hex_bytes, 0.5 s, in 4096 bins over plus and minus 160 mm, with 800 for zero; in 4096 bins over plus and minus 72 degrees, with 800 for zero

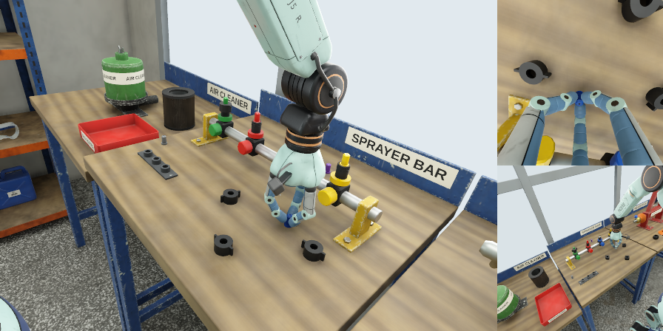R 106 370 462, 0 100 0, -49 0 87, 7, tips 0 -13 146, 9 5 146, -9 5 146. Base. Camera 395, 4 50 87, 100 -8 0

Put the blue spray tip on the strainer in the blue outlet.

6AC9DA3EA800800800FFF800800800800800800800800800800800800
